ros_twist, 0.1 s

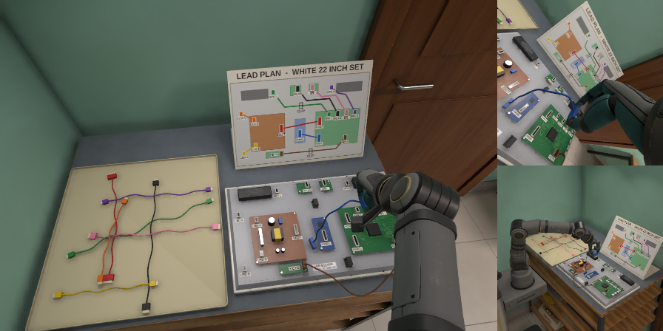R 424 -257 1072, -1 -17 -99, 100 0 -1, 13, tips 14 21 104, 13 55 105, 6 38 52. Base. Camera 160 14 1601, 58 -7 -81, -12 -99 0

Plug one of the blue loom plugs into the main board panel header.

twist: {linear: {x: -0.015, y: -0.033, z: -0.109}, angular: {x: 0.55, y: 0.05, z: 0.00}}
gripper: {position: 0.000}
thumb: {thumb_x: 0.000, thumb_y: 0.000, thumb_z: 0.000}
index: {index_x: 0.000, index_y: 0.000, index_z: 0.000}
middle: {middle_x: 0.000, middle_y: 0.000, middle_z: 0.000}
cmd_vel: {linear: {x: 0.000, y: 0.000}, angular: {z: 0.00}}
